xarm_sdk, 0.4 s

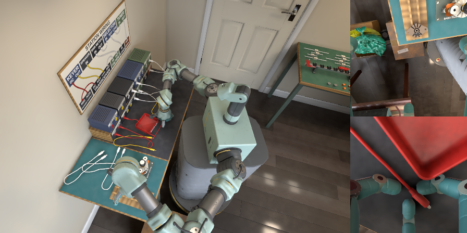R 318 -246 -1, 0 0 -100, -13 -99 0, 24, tips 0 -20 132, 17 10 132, -17 10 132. L 457 282 310, 0 0 -100, 0 -100 0, 142, tips 0 82 147, 71 -41 147, -71 -41 147. Base. Camera 352 508 1190, -8 -55 -83, -100 6 5
right.set_servo_cartesian([318.1, -246.0, -0.9, 179.9, -0.2, -7.7])
right.set_gripper_position(142)
right.move_thumb(0.0, -19.7, 132.3)
right.move_index(17.5, 10.3, 132.3)
right.move_middle(-16.8, 10.0, 132.3)
left.set_servo_cartesian([457.4, 281.7, 310.3, 179.9, 0.1, 0.1])
left.set_gripper_position(850)
left.move_thumb(0.0, 82.0, 146.6)
left.move_index(71.1, -41.0, 146.5)
left.move_middle(-71.1, -41.0, 146.5)
base.move(0.0, 0.0, 0.0)

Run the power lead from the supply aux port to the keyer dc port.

right.set_servo_cartesian([317.7, -246.3, -2.2, 179.8, -0.1, -7.7])
right.set_gripper_position(85)
right.move_thumb(0.0, -15.7, 132.3)
right.move_index(13.5, 8.3, 132.2)
right.move_middle(-12.8, 8.0, 132.3)
left.set_servo_cartesian([457.7, 281.4, 310.2, 179.9, 0.1, 0.1])
base.move(0.2, -0.1, 0.0)
